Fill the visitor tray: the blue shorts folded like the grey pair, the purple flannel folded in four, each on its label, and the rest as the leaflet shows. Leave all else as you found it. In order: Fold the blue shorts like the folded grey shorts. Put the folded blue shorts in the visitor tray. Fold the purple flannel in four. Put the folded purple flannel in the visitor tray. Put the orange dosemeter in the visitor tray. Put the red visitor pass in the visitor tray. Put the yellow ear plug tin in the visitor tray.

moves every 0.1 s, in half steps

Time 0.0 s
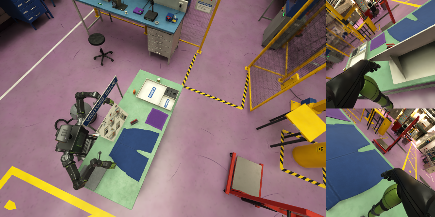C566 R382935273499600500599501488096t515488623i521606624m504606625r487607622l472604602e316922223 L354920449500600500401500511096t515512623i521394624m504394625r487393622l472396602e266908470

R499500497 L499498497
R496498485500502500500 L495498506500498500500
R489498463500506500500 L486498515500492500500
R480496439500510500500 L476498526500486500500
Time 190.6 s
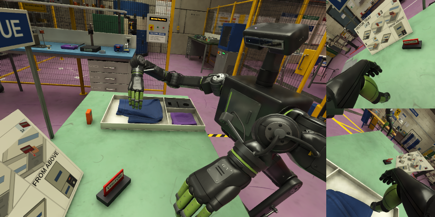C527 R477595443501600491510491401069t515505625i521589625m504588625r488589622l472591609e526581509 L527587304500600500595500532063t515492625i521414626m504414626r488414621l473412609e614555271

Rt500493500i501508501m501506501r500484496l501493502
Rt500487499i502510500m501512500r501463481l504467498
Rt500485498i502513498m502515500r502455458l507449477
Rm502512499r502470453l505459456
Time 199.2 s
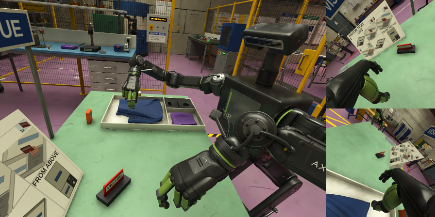C527 R469595443500600492488492401060t515512624i523586625m507586625r490540566l479539560e525580508 L518587310501600500598499519059t515489624i524415625m506414625r490460566l478461560e604553272

R461496502503532500500t500505500i500490500m500494500 L460502531501520502500t500489500i500513500m500512500
R460496501502530499500t500503500i500495500m500495500 L460504531501518502500t500492500i500512500m500512500
R460498501502530499500t500502500i500499500m500499500 L461506528498518501500t500499500i500501500m500501500
R460498501501532502500t501513498i500494499m500493499r500500498l500500498 L461506528498520501500t501486497i499507499m500506499r500500498l501500498
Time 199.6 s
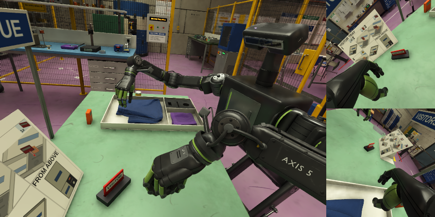C527 R460595444499600493465493406046t515517624i523577625m506578625r490540566l479539560e523580506 L509588316500600500600500505036t515478624i524428625m506427625r490460566l478461560e595553274

R458496502501532502500t500504500i500497500m500498500r500500499l500500499 L459506529501520502500t500498500i500502500m500502500r500500499l501500500e460496513
R456496502503532500500t500513498i500492499m500493499r500500498l500500498 L460508531501518502500t501486497i499509499m500509498r500500498l501500498
R457496500502530499500t499494501i500503501m500501501r500500501l500500501 L462508529500518500500t499505501i501499501m500501501r500500501l500500501
R457498500500530500500 L461510528500520500500
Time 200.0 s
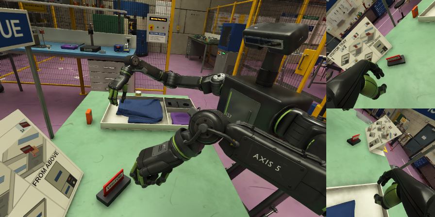C527 R451595444498600495444495417031t515526623i523572625m506573625r490540565l479539558e521579503 L500591323501600500600499491021t516469623i523433625m506432624r490460565l479461558e586553278

R456498502501532502500 L459508529501520502500
R454498500503532500500i500501500 L462510529501518502500t500503501i500499500
R453496501503532500500 L461510528500520503500
R452496500503530500500t500499500 L461512528498520501500
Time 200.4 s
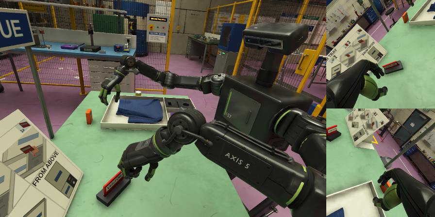C527 R440595444498600497426496432043t515518624i523576626m507576626r490540566l478539559e517578498 L490593329500600500597500476031t515476624i524430626m506430625r490460566l479461560e577554282

R453496501501530502500 L461512528500518500500
R454500500502530499500 L462514527501516502500
R452504500502532499500 L464516528501516502500e464506525
R449508499502532499500 L465518527500514500500
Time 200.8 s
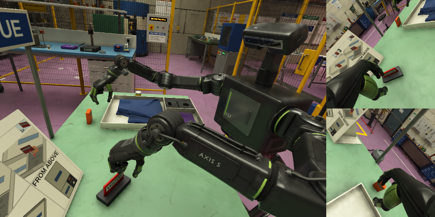C527 R429596445498600498413498451043t515518624i523576626m507576626r490540566l478539559e512577491 L481597335500600500593500463031t515476625i524430626m506430625r490460566l479461560e569556287

R447514500502530499500 L464520525500514500500
R447516500502530499500 L464524525501514502500
R450518501502528499500 L469522522500514503500
R454518500502526499500 L473518521498512501500
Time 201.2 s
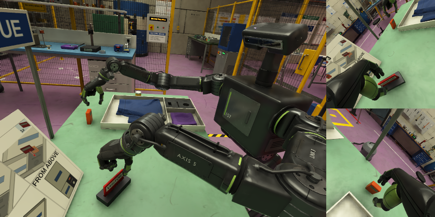C527 R417600445500600499404500471043t515518624i523576626m507576626r490540566l478539559e507575480 L473602341500600500589500454031t515476625i524430626m506430625r490460566l479461560e561559293

R464514500501520502500 L479514516500510500500
R474510500501516502500 L486510511501508502500
R487502500 L494506505
hold
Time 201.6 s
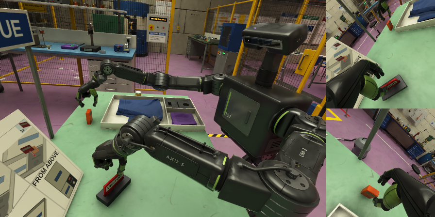C527 R411603445500600500401500483043t515518624i523576626m507576626r490540566l478539559e505572473 L469605343500600500586500449031t515476625i524430626m506430625r490460566l479461560e557561297

L503498500
hold
hold
hold
L503498498
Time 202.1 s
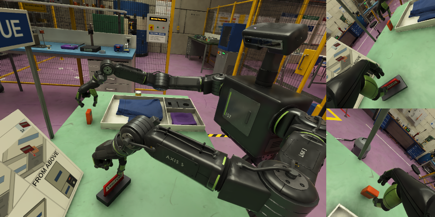C527 R411603445500600500401500483043t515518624i523576626m507576626r490540566l478539559e505573474 L469605343500600500586500449031t515476625i524430626m506430625r490460566l479461560e557561297

R503496498 L505496496
L505496496
hold
hold
R503504498500502500500t500504500i500496500m500496500 L502504496t500496500i500504500m500504500
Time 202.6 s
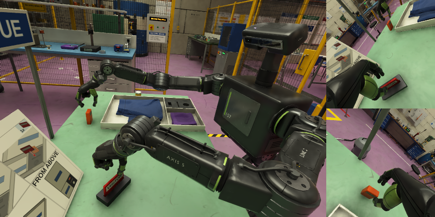C527 R411603445500600500401500483043t515518624i523576626m507576626r490540566l478539559e505573473 L470605343500600500586500449031t515476625i524430626m506430625r490460566l479461560e558561297

R503510498t501509499i500495499m500495499r500500499l501500499 L504510495t501491498i500504499m500504499r500500499l500500499
R502518496t500504500i500496500m500496500r500501500l501500500 L505516494t500497500i500503500m500503500r500501500l501500500
R502520496t501510498i500494499m500494498r500500499l500500499 L505518494t501491498i499504499m500504499r500500499l500500499
R503522498t500498500i500501500m499500500r500500501l500500501 L504520495t500502500i500499500m501500500r500500501l500500501
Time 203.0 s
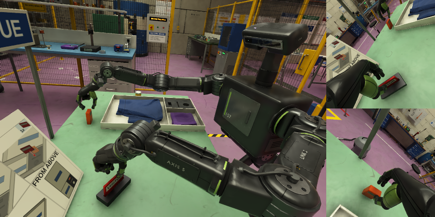C527 R411607445500600500401500484031t515524624i523570625m506570625r490540566l479539559e505574473 L470608342500600500586500449021t515470624i523434625m506434625r490460566l479461559e558563296

R503522500i500501500m500501500 L503520498t500502500i501500500
R503524500t499495501 L503520500t499505501i501499501
R503522500 L503520500l501500500
R503516498 L503516500
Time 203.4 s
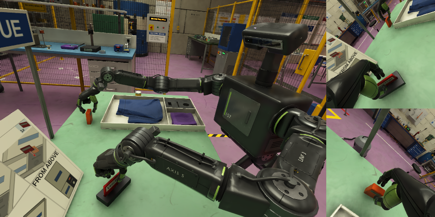C527 R411612445500600500401500484034t515522624i523571625m506571625r490540567l479539560e505577474 L470613342500600500586500449023t515472624i524434626m507434625r490460567l478461560e558566296

R502510499 L502510499
hold
R504498499
hold
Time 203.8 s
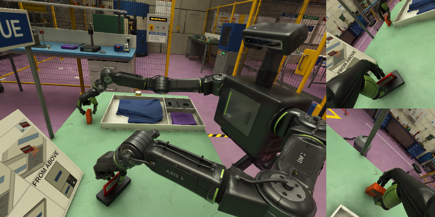C527 R411614445500600500401500484035t515522624i523571625m506571625r490540567l479539560e506578473 L470614342500600500586500449024t515472624i524434626m507434625r490460567l479461560e558567296

hold
Rt500505500i500495500m500496500 Lt500495500i500506499m500505500
hold
Rt500505500i500495500m500496500 Lt500495500i500506500
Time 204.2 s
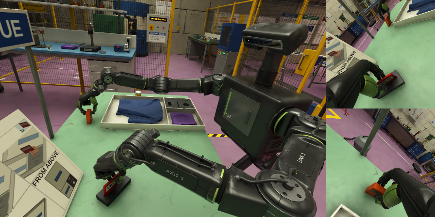C527 R411614445500600500401500484027t515526624i523567625m506568625r490540567l479539560e506578474 L470614342500600500586500449015t515468624i524439625m507438625r490460567l479461560e558567296

Rt500504500i500495500m500496500 Lt500496500i500504500m499505500
Rt500504500i500495500m500496500 Lt500496500i500504500
Ri500495500m500496500 Lt500496500i499505500m500505500
Rt500504500i500495500m500496500 Lt500496500i499505500m500505500
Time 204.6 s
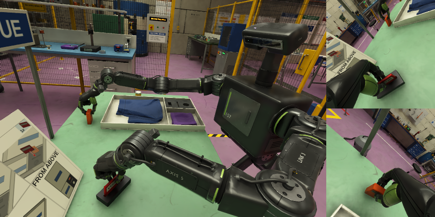C527 R411614445500600500401500484019t515529624i524562626m506563625r490540567l479539560e506578474 L470614342500600500586500449006t515464624i524444626m506443625r490460567l479461560e558567296

Rt500499500i501500500m500496500 Lt500496500i500505500m500505500
Rt500501500i500499500m499500500 Lt500501500i500501500m500505500
Rt501507498i499496499m500498499r500500499l500500499 Lt500496499i500502499m500501499r500500499
Rt501515496i499493498m500496498r500500497l500500497 Lt501489496i498505498m500503498r500500498l500500498
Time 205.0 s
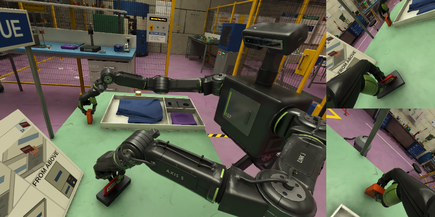C527 R411614445500600500401500484017t515530624i524561626m506562625r490540566l479539559e506578474 L470614342500600500586500449004t515464625i524446626m506446625r490460566l479461560e558566296

Rt502518495i499491497m500493497l501500497 Lt502481493i498507497m499505496r500500497l500500497
Rr500500497 Lt502481493i498509497m499507496r500500497l501500497
Ri498490497m499492497r500500497l501501497 Lt502483494r500500497l501500497
Rt502516495r500500497 Li498509496r500500497
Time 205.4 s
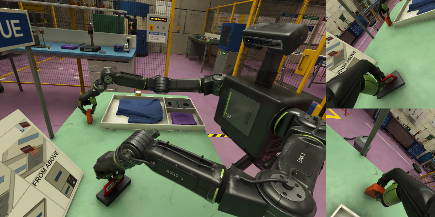C527 R411614445500600500401500484015t515531624i524561626m506562625r490540562l479540556e506578474 L470614342500600500586500449001t515462624i524446626m506446625r490460562l479461556e558567296

Rr500500497 Lr500500497l500500498
Rr500500497l500500498 Lr500500497l500500498
hold
R503494500r500501497l500500498 L504494499r500499497l500499498
R503490500 L504490499
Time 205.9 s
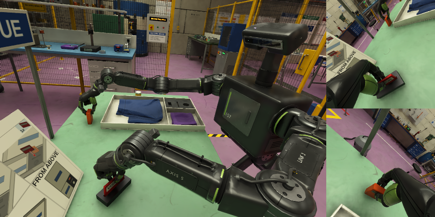C527 R411614445500600500401500484015t515531624i524561626m506562625r490540559l479540553e506578474 L470614342500600500586500449001t515462624i524446625m506446625r490460559l479461553e559566296

R502482499 L502484499
R503476498r499501499l500501499 L502480499r500499498l500499499
R503472498 L503474500e497484502
R504470499 L503470500e495480504
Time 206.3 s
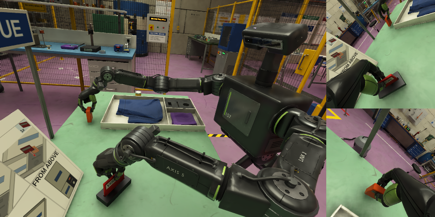C527 R411610445500600500401500484015t515531624i524561626m506562625r490541557l478541552e505576473 L470610342500600500586500449001t515462624i524446625m506446625r490459557l478459552e558564296

R504464499r500501499l500501499 L503466500r499498499l500499499
R503460500 L502462499
R503460500 L503462498
R503462498 L503462498
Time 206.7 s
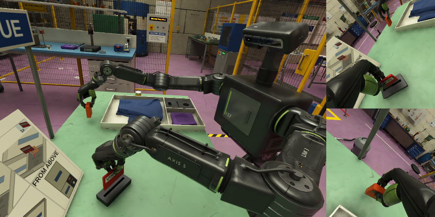C527 R411603445500600500401500484015t515531624i524561626m506562625r490542556l478542551e505572473 L470603342500600500586500449001t515462624i524446625m506446625r490457556l478458551e558561296

R503466498 L503466500
R504472499 L503472500
R504482499
hold
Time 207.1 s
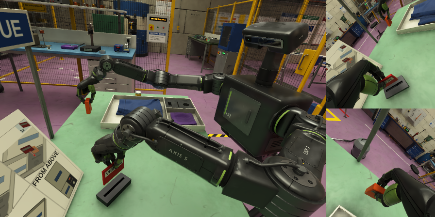C527 R411597445500600500401500484015t515531624i524561626m506562625r490542556l478542551e504570472 L470598342500600500586500449001t515462624i524446625m506446625r490457556l478458551e558558296

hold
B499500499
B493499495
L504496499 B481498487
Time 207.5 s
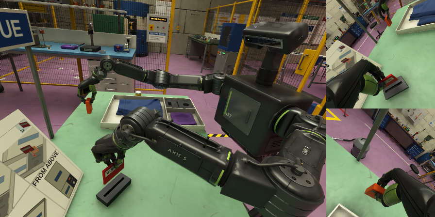C527 R412598447500600500401500484015t515531624i524561626m506562625r490542556l478542551e505570473 L470599344500600500585500448001t515462624i524446625m506446625r490457556l478458551e558558297

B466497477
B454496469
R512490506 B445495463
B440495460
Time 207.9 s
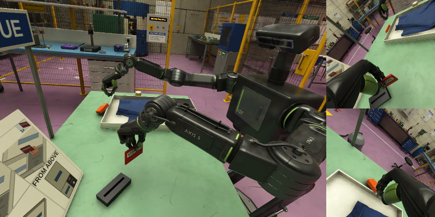C527 R437597474500600500400500494000t516544621i523553624m506555622r490542556l478542551e529570490 L486597366500600500580500440001t515462624i524446625m506446625r490457556l478458551e567558308

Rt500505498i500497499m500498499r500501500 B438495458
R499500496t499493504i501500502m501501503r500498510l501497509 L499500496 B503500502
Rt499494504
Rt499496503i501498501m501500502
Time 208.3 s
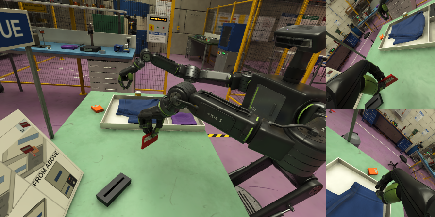C527 R447593482497600499400497497001t515538624i524553625m506555625r490540565l479539559e539568495 L492594371497600500579502438001t515462624i524446625m506446625r490457556l478458551e569558316

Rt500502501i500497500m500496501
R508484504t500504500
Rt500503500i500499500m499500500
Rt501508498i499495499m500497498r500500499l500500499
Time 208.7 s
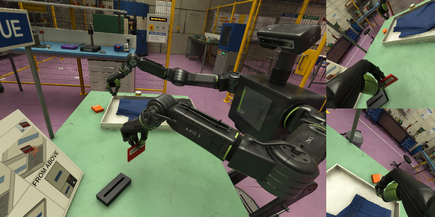C527 R440596477500600500400500496000t515541624i524551626m506553625r490540566l479539560e534570494 L487596367499600500580501440001t515462624i524446625m506446625r490457556l478458551e569557310

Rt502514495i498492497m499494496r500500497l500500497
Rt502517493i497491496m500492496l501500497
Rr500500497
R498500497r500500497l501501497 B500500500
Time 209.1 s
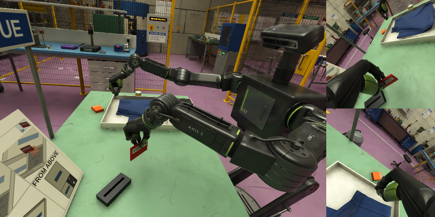C527 R439598477501600500400501495000t515544623i523550625m507551624r490540562l479539557e536569493 L486598368500600500579500439001t515462624i524446625m506446625r490457556l478458551e569558313

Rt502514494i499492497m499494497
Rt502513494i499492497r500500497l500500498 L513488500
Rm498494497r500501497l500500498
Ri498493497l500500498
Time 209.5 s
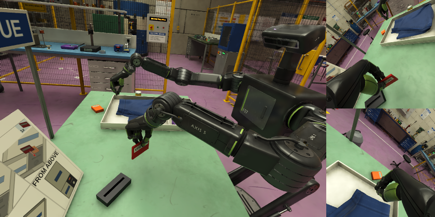C527 R441597478500600500400500496000t515545623i525550625m505551624r490541559l479540554e537570494 L488597368500600500579500439001t515462624i524446625m506446625r490457556l478458551e570558312

Ri498494497
Rt501508496i499499499m500497498r500500498l500500499
Rt500491502i500516504m500492489r500500499
Rt499468504i498536504m500489472r500500502l500500501
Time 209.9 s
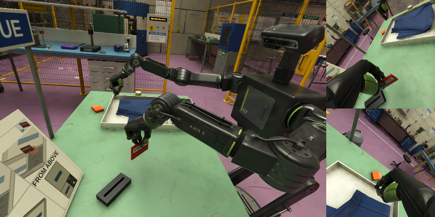C527 R441597478500600500400500495000t516541623i525559628m504546618r490541557l478540552e537570494 L488597368500600500579500439001t515462624i524446625m506446625r490457556l478458551e569558312

Rt498455503i495547500m501493463r500499506l501499502
Rt498457500i493537496m501502464r500500505l501499505
Rt501472497i494522495r500500503
Rt502483496i495510496r500500502
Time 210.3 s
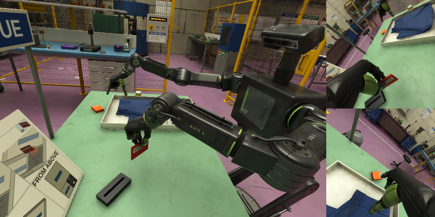C527 R441597478500600500400500495065t514493625i518603625m506544576r490540563l479539557e537570494 L488597368500600500579500439001t515462624i524446625m506446625r490457556l478458551e569558312

Rm500500497r500500502l500500502
Rr500500502
Rt500499500i499503499m500499499r500500502l500500502
hold
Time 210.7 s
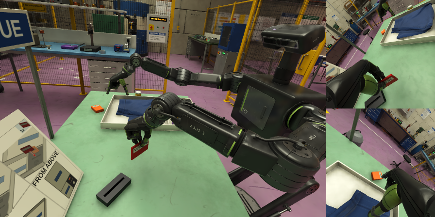C527 R441597478500600500400500495072t515487623i516603625m506544575r490540565l479539559e537570494 L488597368500600500579500439001t515462624i524446625m506446625r490457556l478458551e569558312

hold
hold
hold
B500499501
R506496501500502500500 B500498502
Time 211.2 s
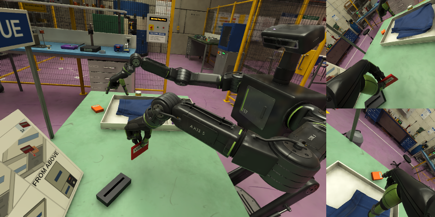C527 R441597478500600500400500495072t515488623i515606624m506543574r490540566l479539559e537570494 L488597368500600500579500439001t515462624i524446625m506446625r490457556l478458551e570558312

R507498502 B500497503
R508498504500502500500 B500496504
R508498504 B499495505
R509496505500502500500 B499495506
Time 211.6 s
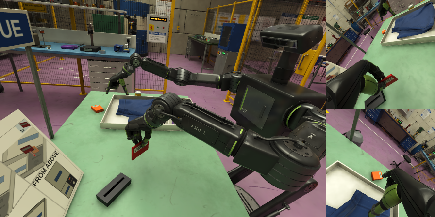C527 R441597478500600500400500496072t515488623i515606624m506543574r490540566l479539559e536570496 L488597368500600500580500440001t515462624i524446625m506446625r490457556l478458551e571558313

R512496506 B500494506
R512496503500504500500 B500493507
R511498504500504500500 B499492508
R513498507500504500500 B499491510
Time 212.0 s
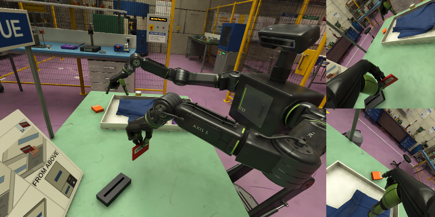C527 R441597478500600500400500496072t515488623i515606624m506543574r490540566l479539559e535571499 L489597367500600500581500442001t515462624i524446625m506446625r490457556l478458551e572558315

R515496509500504500500 B499491510
R515498509500504500500 B500490510
R516496508500504500500 B500489511
R516496508500504500500 B499488513
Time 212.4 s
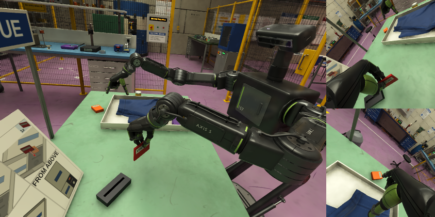C527 R441597478500600500400500496072t515488623i515606624m506543574r490540566l479539559e533573504 L490597367500600500583500445001t515462624i524446625m506446625r490457556l478458551e575558317

R517498509500506500500 B499488513
R519496511500506500500 B499488513
R519496511500506500500 B499487514
R520498510500506500500 B499486515
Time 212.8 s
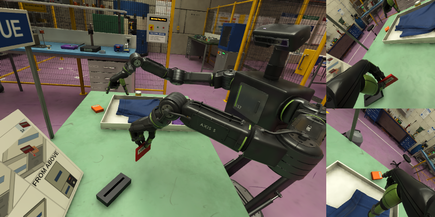C527 R441597478500600500400500496072t515488623i515606624m506543574r490540566l479539559e531574509 L491597367500600500586500448001t515462624i524446625m506446625r490457556l478458551e578558320

R521498511500506500500 B499485515
R520498512500506500500 B499485516
R520498512500506500500 B499485516
R523498513500506500500 B499485517
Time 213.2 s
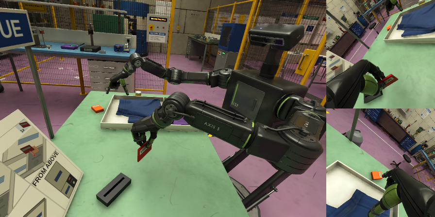C527 R441597479500600500400500496072t515488623i515606624m506543574r490540566l479539559e528576515 L492597367500600500588500452001t515462624i524446625m506446625r490457556l478458551e582558324

R523496513500508500500 B499484517
R523496513500508500500 B499483517
R521498514500508500500 B499483517
R521498514500506500500 B499483518
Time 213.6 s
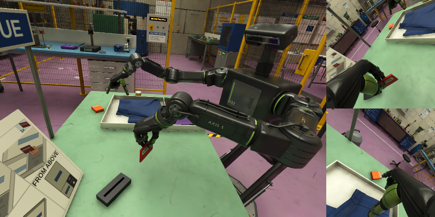C527 R441597479500600500400500497072t515488623i515606624m506543574r490540566l479539559e524577521 L494597367500600500590500457001t515462624i524446625m506446625r490457556l478458551e585558329

R523496513500506500500 B499483519
R525496513500508500500 Lt501484494i498510496 B499483519
R524496514500508500500 B499483518
R525496513500508500500 B499482518
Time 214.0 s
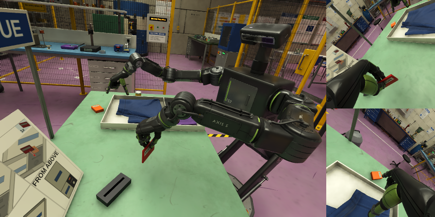C527 R441597479499600500400499496072t515488623i515606624m506543574r490540566l479539559e519578527 L496597366500600500593500462001t514462624i524447625m506446625r490457556l478458551e589558334

R524498514500508497500 B499482519
R524498514499506498500 B499482519
R524498514500506500500 B499483519
R524496514500508500500 B499483518
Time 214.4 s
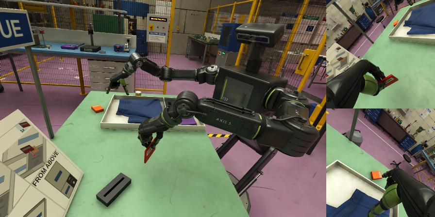C527 R441597479500600500400500496072t515488623i515606624m506543574r490540566l479539559e514578532 L498597366500600500595500467001t514462624i524447625m506446625r490457556l478458551e592558339

R523496513500508500500 B499483518
R523496513500508500500e508492519 B499483518
R524498514500506500500 B499483518
R524496514500506500500 B499483518
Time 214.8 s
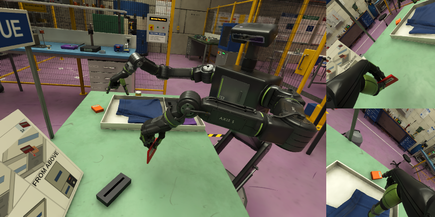C527 R441597479500600500400500496072t515488623i515606624m506543574r490540566l479539559e508577538 L499597366500600500596500473001t514462624i524447625m506446625r490457556l478458551e596558344

R523498513500506500500 B499483517
R521498511502508499500 B499484517
R521498511502508499500 B499485517
R521496511500506500500 B499485516
